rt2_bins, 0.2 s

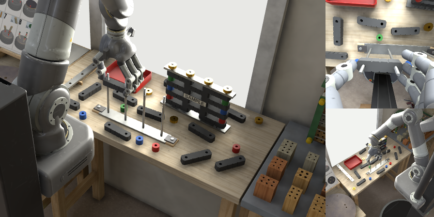R 487 102 1002, 2 0 -100, 7 -100 0, 98, tips 0 -62 176, 30 54 178, 0 60 178, -30 54 178. Base. Camera -554 -716 1975, 66 40 -63, 56 -83 6

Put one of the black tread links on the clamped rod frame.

0 129 128 112 126 154 128 116 128 128 128 128 128 128 128 128 128 128 128 128 128 128 128
